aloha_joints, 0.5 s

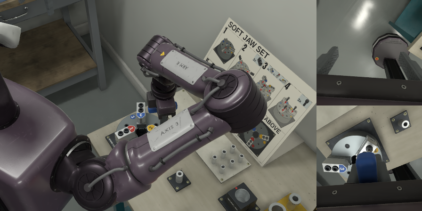R joints 133 37 -129 120 -64 23 -144, 419 -166 1055, 0 0 -100, -75 -66 0, 19. L joints -25 145 26 90 -78 48 121, 496 345 1214, 0 0 -100, 0 -100 0, 110. Torso joints 779. Base. Camera -191 -500 1973, 55 31 -78, 51 -86 1
[-0.434, 2.533, 0.461, 1.564, -1.356, 0.841, 2.105, 1.00, 2.320, 0.654, -2.249, 2.102, -1.124, 0.403, -2.516, 0.18, 0.779, 0.000, 0.000, 0.000]

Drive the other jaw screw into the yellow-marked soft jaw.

[-0.434, 2.533, 0.461, 1.563, -1.356, 0.841, 2.104, 1.00, 2.336, 0.644, -2.271, 2.104, -1.103, 0.412, -2.807, 0.00, 0.779, 0.000, 0.000, 0.000]
